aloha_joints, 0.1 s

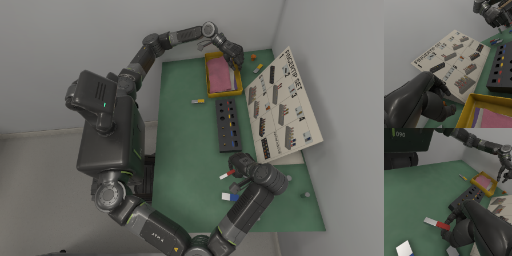R joints 90 39 -68 83 118 -97 -53, 465 -154 89, -19 -9 -98, -29 96 -3, 2, tips 15 35 124, 16 60 125, 7 45 62, -10 43 56, -22 42 51. L joints 77 70 -59 84 125 -53 -49, 576 341 124, 29 -33 -90, -59 68 -44, 11, tips 15 -28 125, 15 -65 126, 6 -43 74, -10 -40 66, -22 -39 59. Torso joints 200. Base. Camera 394 -324 846, -9 46 -89, 99 -9 -14
[1.352, 1.223, -1.023, 1.472, 2.178, -0.920, -0.850, 0.11, 0.015, -0.028, 0.125, 0.015, -0.065, 0.126, 0.006, -0.043, 0.074, -0.010, -0.040, 0.066, -0.022, -0.039, 0.059, 1.565, 0.679, -1.190, 1.456, 2.061, -1.694, -0.931, 0.03, 0.015, 0.035, 0.124, 0.016, 0.060, 0.125, 0.007, 0.045, 0.062, -0.010, 0.043, 0.056, -0.022, 0.042, 0.051, 0.200, 0.000, 0.000, 0.000]

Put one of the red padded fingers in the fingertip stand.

[1.352, 1.223, -1.023, 1.471, 2.178, -0.920, -0.851, 0.12, 0.015, -0.027, 0.125, 0.015, -0.066, 0.126, 0.006, -0.043, 0.074, -0.010, -0.040, 0.066, -0.021, -0.039, 0.059, 1.583, 0.707, -1.156, 1.588, 2.004, -1.588, -0.873, 0.00, 0.015, 0.043, 0.122, 0.017, 0.052, 0.123, 0.007, 0.045, 0.063, -0.010, 0.043, 0.056, -0.022, 0.042, 0.051, 0.200, 0.000, 0.000, 0.000]
